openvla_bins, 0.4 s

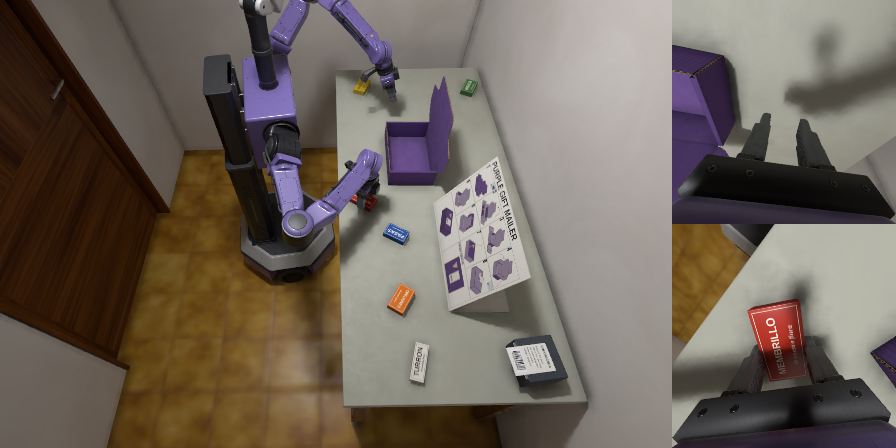R 110 -90 1445, 1 54 84, 55 -71 44, 54. L 238 -540 1611, 35 50 79, 1 -85 53, 37. Base. Camera 1193, -1 -53 -85

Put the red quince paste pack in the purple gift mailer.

130 110 103 128 128 127 121 128 128 128 128 128 128 102 128 128 128
